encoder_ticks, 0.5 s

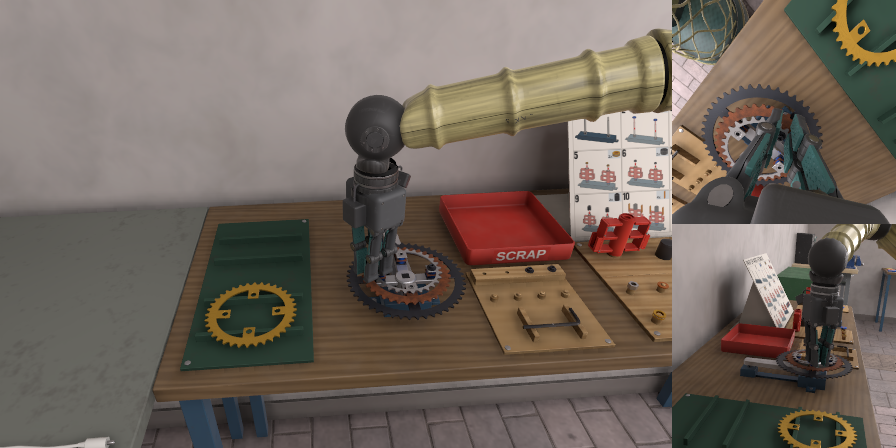R joints 129 23 64 102 124 76 137, 679 29 95, 0 0 -100, 94 33 0, 15. Torso joints 431. Camera 119 229 558, 81 -20 -55, -25 -97 -2
3512,2304,2776,3206,3456,2913,3610,15,431

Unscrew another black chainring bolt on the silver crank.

3509,2307,2774,3210,3452,2904,3611,0,431
